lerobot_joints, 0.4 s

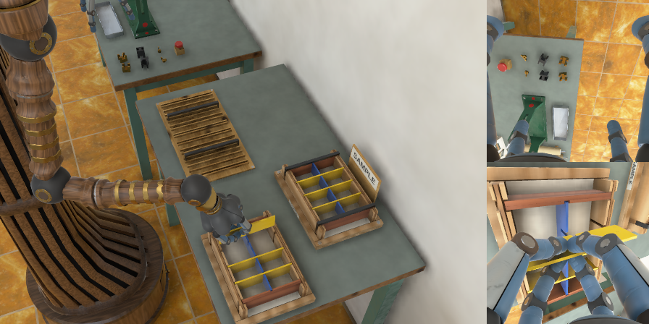R joints -24 -15 56 112 25 -82 16, 490 -505 136, 42 2 -91, 66 -69 29, 6, tips 0 -13 178, 12 -1 177, -1 13 178, -14 0 177. L joints -51 -54 74 130 53 -98 51, 324 558 281, 8 -1 -100, -65 -76 -4, 195, tips 0 110 179, 110 0 179, 0 -110 179, -110 0 179. Torso joints 645. Base. Camera 183 -1350 1487, 23 61 -76, 94 -35 0
{"right_j1.pos": -24.4, "right_j2.pos": -14.7, "right_j3.pos": 56.1, "right_j4.pos": 111.9, "right_j5.pos": 25.0, "right_j6.pos": -81.7, "right_j7.pos": 16.3, "right_grip.pos": 3, "right_thumb_x.pos": 0.0, "right_thumb_y.pos": -13.1, "right_thumb_z.pos": 177.6, "right_index_x.pos": 12.3, "right_index_y.pos": -1.1, "right_index_z.pos": 177.5, "right_middle_x.pos": -0.8, "right_middle_y.pos": 12.8, "right_middle_z.pos": 177.7, "right_ring_x.pos": -13.6, "right_ring_y.pos": 0.4, "right_ring_z.pos": 177.2, "left_j1.pos": -51.4, "left_j2.pos": -53.6, "left_j3.pos": 74.3, "left_j4.pos": 129.7, "left_j5.pos": 52.8, "left_j6.pos": -97.7, "left_j7.pos": 51.3, "left_grip.pos": 100, "left_thumb_x.pos": 0.0, "left_thumb_y.pos": 109.7, "left_thumb_z.pos": 178.8, "left_index_x.pos": 109.8, "left_index_y.pos": 0.0, "left_index_z.pos": 178.8, "left_middle_x.pos": 0.0, "left_middle_y.pos": -109.8, "left_middle_z.pos": 178.8, "left_ring_x.pos": -109.8, "left_ring_y.pos": 0.0, "left_ring_z.pos": 178.8, "t1.pos": 645.1, "forward.pos": 0.0, "left.pos": 0.0, "turn_left.pos": 0.0}

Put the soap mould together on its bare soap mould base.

{"right_j1.pos": -24.3, "right_j2.pos": -14.2, "right_j3.pos": 56.7, "right_j4.pos": 109.3, "right_j5.pos": 24.5, "right_j6.pos": -79.4, "right_j7.pos": 14.8, "right_grip.pos": 0, "right_thumb_x.pos": -1.0, "right_thumb_y.pos": -3.1, "right_thumb_z.pos": 171.6, "right_index_x.pos": -1.6, "right_index_y.pos": 3.8, "right_index_z.pos": 168.6, "right_middle_x.pos": 4.1, "right_middle_y.pos": -2.2, "right_middle_z.pos": 168.0, "right_ring_x.pos": 0.4, "right_ring_y.pos": -5.4, "right_ring_z.pos": 169.1, "left_j1.pos": -51.4, "left_j2.pos": -53.6, "left_j3.pos": 74.3, "left_j4.pos": 129.7, "left_j5.pos": 52.7, "left_j6.pos": -97.7, "left_j7.pos": 51.3, "left_grip.pos": 100, "left_thumb_x.pos": 0.0, "left_thumb_y.pos": 109.7, "left_thumb_z.pos": 178.8, "left_index_x.pos": 109.8, "left_index_y.pos": 0.0, "left_index_z.pos": 178.8, "left_middle_x.pos": 0.0, "left_middle_y.pos": -109.8, "left_middle_z.pos": 178.8, "left_ring_x.pos": -109.8, "left_ring_y.pos": 0.0, "left_ring_z.pos": 178.8, "t1.pos": 645.7, "forward.pos": 0.1, "left.pos": 0.1, "turn_left.pos": 0.0}
